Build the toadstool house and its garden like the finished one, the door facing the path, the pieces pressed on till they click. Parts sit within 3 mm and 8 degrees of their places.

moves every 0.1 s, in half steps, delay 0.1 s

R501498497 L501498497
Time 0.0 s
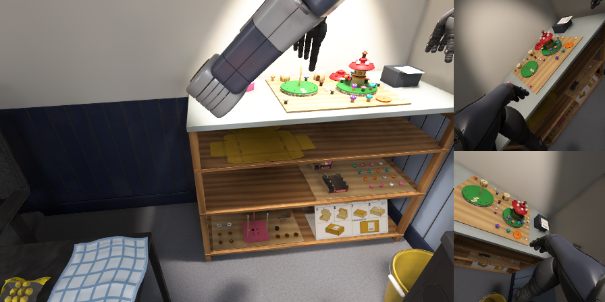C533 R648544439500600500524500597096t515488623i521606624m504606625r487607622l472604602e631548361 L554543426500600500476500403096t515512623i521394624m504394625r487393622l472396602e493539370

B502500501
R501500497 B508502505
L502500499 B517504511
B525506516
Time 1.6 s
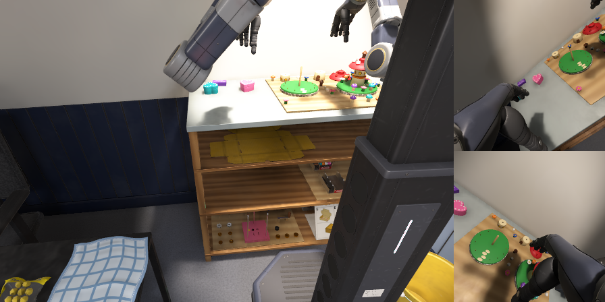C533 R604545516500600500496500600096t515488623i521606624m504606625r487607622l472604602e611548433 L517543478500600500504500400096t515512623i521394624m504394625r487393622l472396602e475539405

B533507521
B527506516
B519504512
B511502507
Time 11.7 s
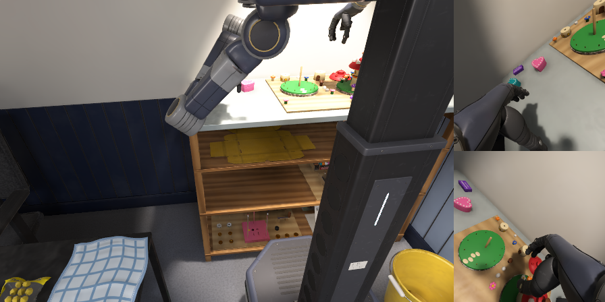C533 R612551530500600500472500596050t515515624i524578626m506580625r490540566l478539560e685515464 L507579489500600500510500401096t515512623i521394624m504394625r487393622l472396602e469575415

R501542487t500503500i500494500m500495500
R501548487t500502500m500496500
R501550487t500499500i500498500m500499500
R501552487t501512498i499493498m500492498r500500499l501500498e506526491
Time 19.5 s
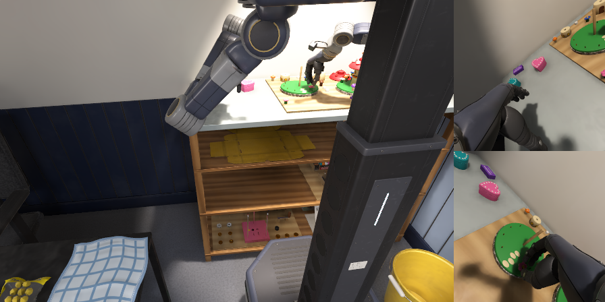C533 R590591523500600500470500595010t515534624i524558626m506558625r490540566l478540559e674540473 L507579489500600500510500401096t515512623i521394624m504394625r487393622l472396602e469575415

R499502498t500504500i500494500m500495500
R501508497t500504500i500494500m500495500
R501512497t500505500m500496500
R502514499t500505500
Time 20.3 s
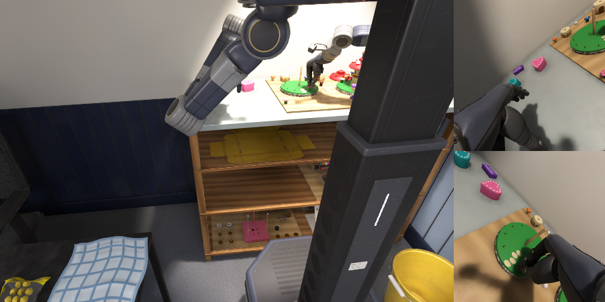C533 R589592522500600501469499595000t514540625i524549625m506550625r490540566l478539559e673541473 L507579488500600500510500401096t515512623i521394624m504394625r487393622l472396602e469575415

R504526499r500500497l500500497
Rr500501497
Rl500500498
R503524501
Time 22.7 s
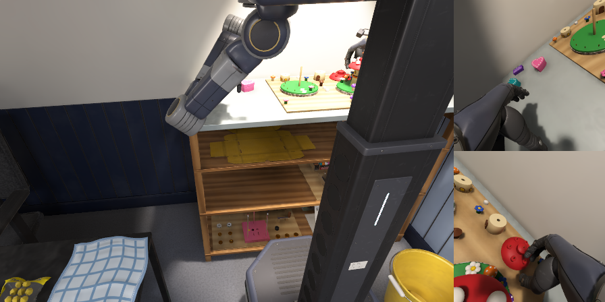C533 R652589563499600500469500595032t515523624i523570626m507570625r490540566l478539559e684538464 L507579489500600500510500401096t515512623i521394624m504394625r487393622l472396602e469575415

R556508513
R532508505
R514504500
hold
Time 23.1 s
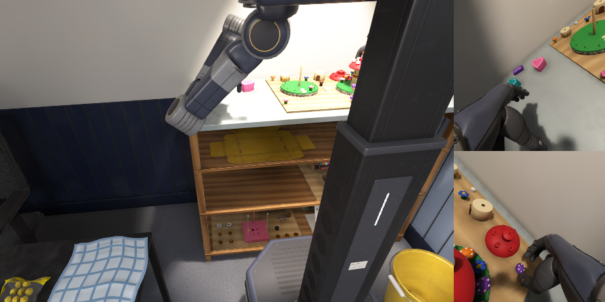C533 R663591566500600500469500595032t515523624i523570626m507570625r490540566l478539559e683538464 L507579489500600500510500401096t515512623i521394624m504394625r487393622l472396602e469575415

hold
R496508498499502498500
R496516498
R497524499
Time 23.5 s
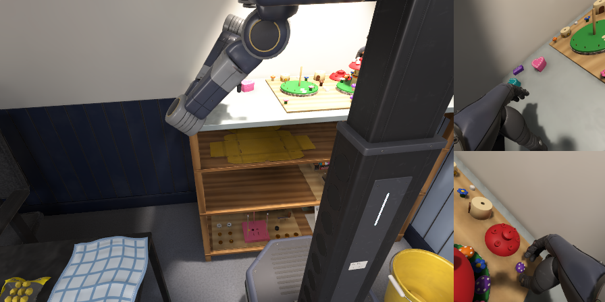C533 R663592566500600500469500595032t515523624i523570626m507570625r490540566l478539559e683539465 L507579489500600500510500401096t515512623i521394624m504394625r487393622l472396602e469575415

R499528498
R501524497
R501516497
R499506498
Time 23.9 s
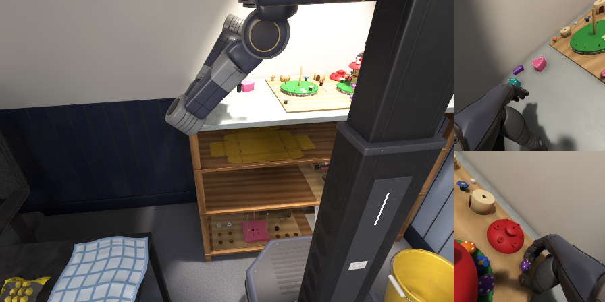C533 R663598566500600499470501595032t515523624i523570626m507570625r490540566l478539559e682542465 L507579489500600500510500401096t515512623i521394624m504394625r487393622l472396602e469575415

hold
hold
Rt500505500i500494500m500495500
hold
Ri500494499m500495500
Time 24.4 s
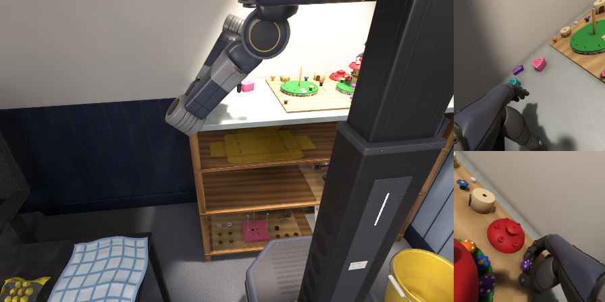C533 R663599566500600500470500595028t515525624i523568626m507568625r490540566l478539559e681543465 L507579489500600500510500401096t515512623i521394624m504394625r487393622l472396602e469575415

Rt500504500i500493499m500495500
Rt500504500m500495500
Rt500499500i500501500m500495500
Rt500502500i500499500m500499500
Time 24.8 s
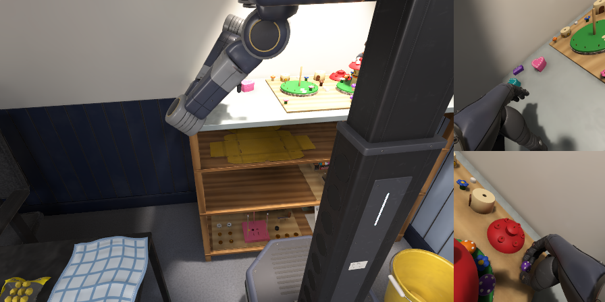C533 R663599566500600500470500595020t515528625i524562625m507563626r490540566l478539559e681543465 L507579489500600500510500401096t515512623i521394624m504394625r487393622l472396602e469575415

Rt500509498i500497499m500498499r500500499l501500499
Rt501513497i499495499m499497498r500500497l501500497
Rt501510497i499496499
R498492497m500495498r500500497
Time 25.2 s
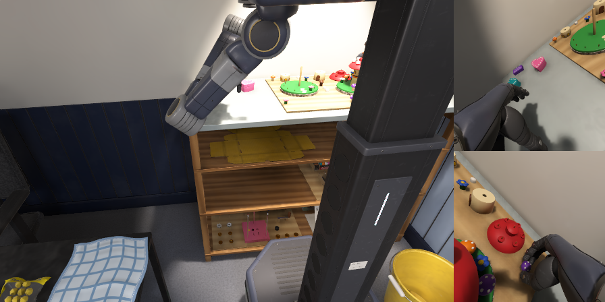C533 R663599566500600500470500595018t515529624i524562625m506562625r490540564l479539558e681542465 L507579489500600500510500401096t515512623i521394624m504394625r487393622l472396602e469575415

R496480498i499495498r500500497l501500498
R482470495m500496498l501501498
R459464489t500509498r500500497l500500498e507476500
R434464483500502500500i500496499r500500497l500500498e507472503
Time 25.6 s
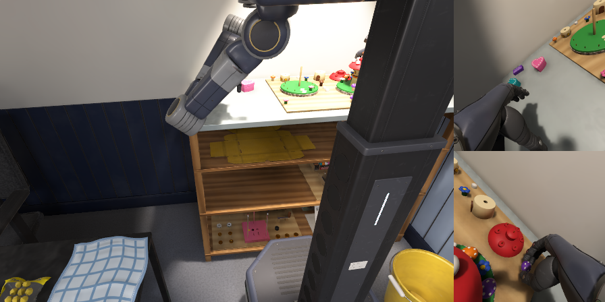C533 R659594565500600500470500595018t515529624i523562625m506562625r490540561l479540555e682541465 L507579489500600500510500401096t515512623i521394624m504394625r487393622l472396602e469575415

R412468479e502478506
R400476472500502500500t501511497r500501497l500501498e498480508
R399480466t501512497i499495499m500495499l500501498
R402482459500502500500t501513496m500495498
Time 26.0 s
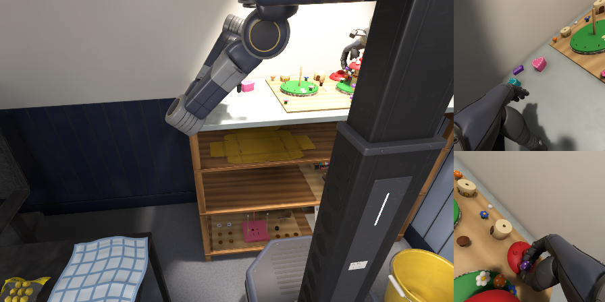C533 R640588560501600500471500596018t515529624i524562625m506562625r491541558l479540553e683535465 L507579489500600500510500401096t515512623i521394624m504394625r487393622l472396602e469575415

R406486454500504500500t501513496i499494498m500494498r499501499l500501499
R408490448t501514496i499492498m500493497e488488518
R411494441498502501500r499501499l500501499e490492514
R415496436i499493498r500502499e485496517
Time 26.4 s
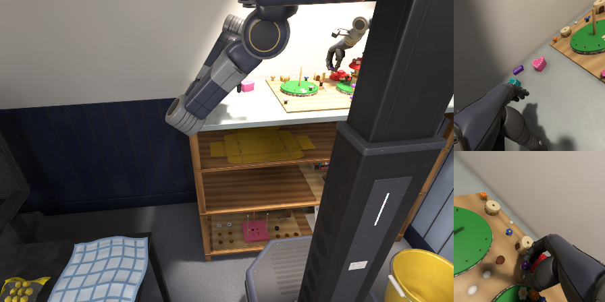C533 R619585550501600500473500596017t515530624i524561625m506562625r490542556l478541551e682533468 L507579489500600500510500401096t515512623i521394624m504394625r487393622l472396602e469575415

R418500429500502500500e483500518
R427506428500504500500e482508516
R432510429e482510516
R448512443
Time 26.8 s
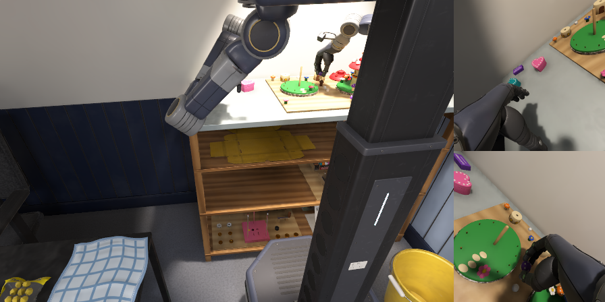C533 R601586535501600500475500597017t515530624i524561625m507562625r490543556l478542551e678533471 L507579489500600500510500401096t515512623i521394624m504394625r487393622l472396602e469575415

R468514461
R484510479
hold
R501500497
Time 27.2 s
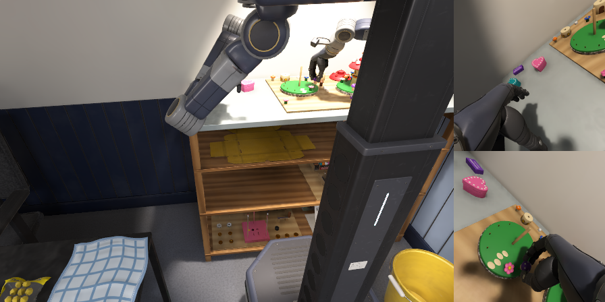C533 R595589528501600500475500597017t515530624i524561625m507562625r490543556l478542551e675535473 L507579489500600500510500401096t515512623i521394624m504394625r487393622l472396602e469575415

R501500497500502500500
hold
hold
R500502500497500499500
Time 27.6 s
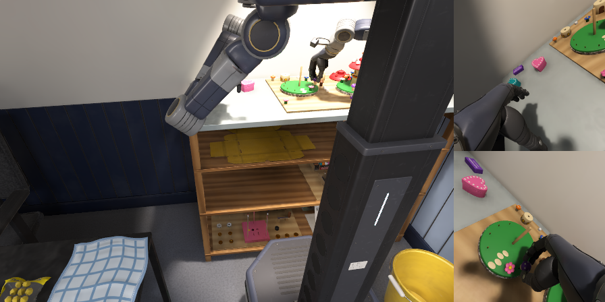C533 R595589528501600500476501597017t515530624i524561625m507562625r490543556l478542551e675536473 L507579489500600500510500401096t515512623i521394624m504394625r487393622l472396602e469575415

R501504502494502499500
R499506503492502498500
R499508503489502498500
R498512501492502498500
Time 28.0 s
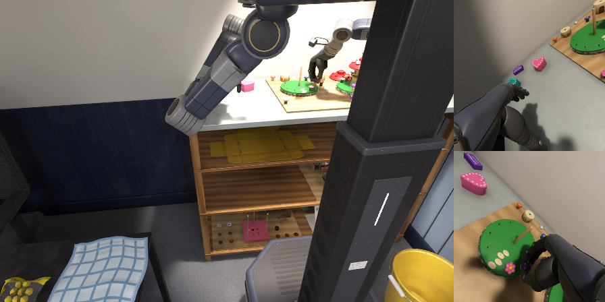C533 R595590528502600494477506597017t515530624i524561625m507562625r490543556l478542551e674536475 L507579489500600500510500401096t515512623i521394624m504394625r487393622l472396602e469575415

R500514500
R501514497
R501510497t501511497i499495498m499495498
R501506497t500504499i500498499m500498499
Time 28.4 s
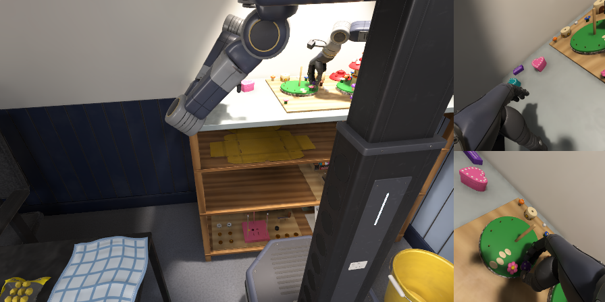C533 R595593528502600492478509597017t515530624i524561625m507562625r490543556l478542551e673537475 L507579489500600500510500401096t515512623i521394624m504394625r487393622l472396602e469575415

Rt500499500i500501500m500501500
Rt500498500i500502500m501502500
Rt500497500i500503500m500504500
Rt500497500i500504500
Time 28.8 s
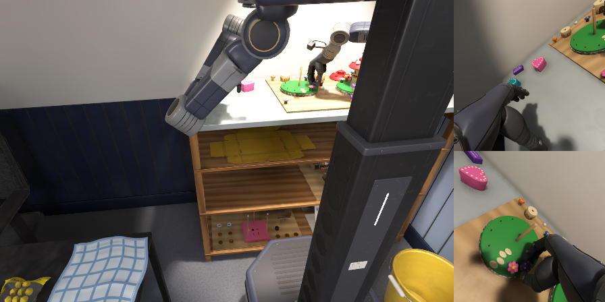C533 R595594528502600492478509597021t515527624i524563625m507564625r490543556l478542551e673537475 L507579489500600500510500401096t515512623i521394624m504394625r487393622l472396602e469575415

Ri500503500
Rt500499500i500503500m500502500r500499502l500499501
Ri500502500r500498506l501498506
Rr500498504l500498504
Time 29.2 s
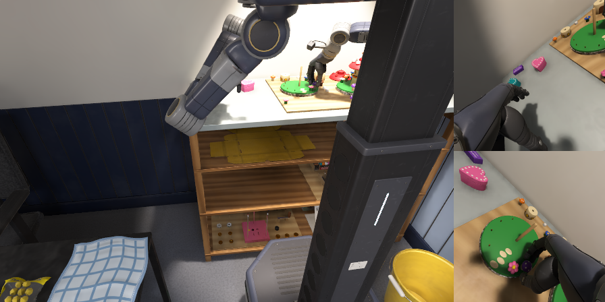C533 R595594528502600492478509597027t515525624i524567625m507567625r490543557l478541551e673537475 L507579489500600500510500401096t515512623i521394624m504394625r487393622l472396602e469575415

R502496499m500501500r500499507
R502492499503500501500r500499505l501499503
R501488497506500501500t500504500i500497500m500497500r500499505l501500505
R502484496508500502500t500505500i500496500m500496500l501500504e507494496
